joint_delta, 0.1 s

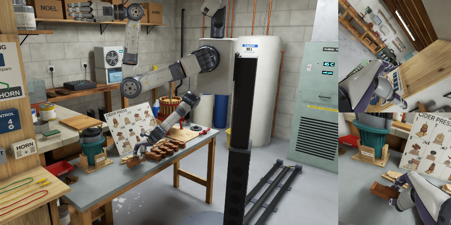R joints 28 -3 -82 56 -17 -60 125, 477 106 54, 17 33 -93, 89 -47 0, 22, tips 15 28 124, 23 65 126, 6 66 125, -10 41 56, -22 41 51. L joints 65 18 5 122 -20 -98 90, 546 419 881, 100 3 0, 3 -100 1, 96, tips 15 12 123, 21 -106 124, 4 -106 125, -13 -107 122, -28 -104 102. Torso joints 889. Base. Camera -186 1334 781, 33 -89 -30, -94 -35 0

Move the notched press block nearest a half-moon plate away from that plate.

R508497480484510509517485t502522493i499488497m500489496r499502499l500500500 L500500500501500499500500 B500500500
